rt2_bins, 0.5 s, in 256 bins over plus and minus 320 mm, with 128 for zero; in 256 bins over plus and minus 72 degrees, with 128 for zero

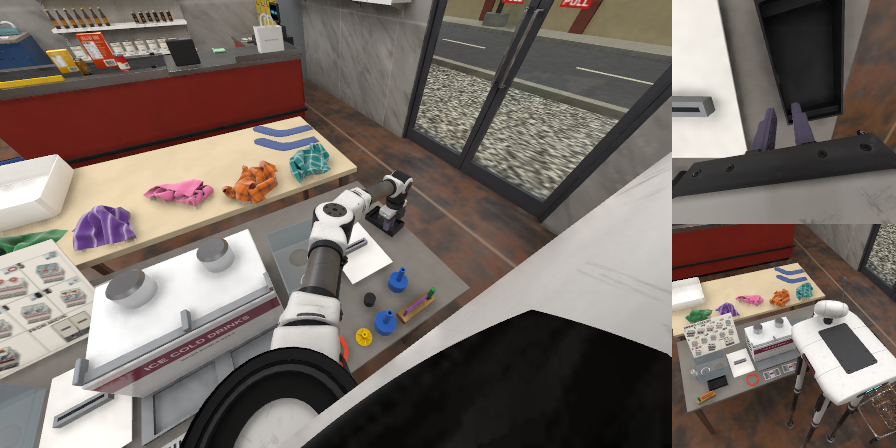R 655 -535 52, 1 -1 -100, 24 -97 1, 22. Base. Camera 238 -40 741, 58 -34 -74, -51 -86 0

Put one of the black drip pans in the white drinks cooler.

0 128 128 118 128 128 128 204 128 128 128
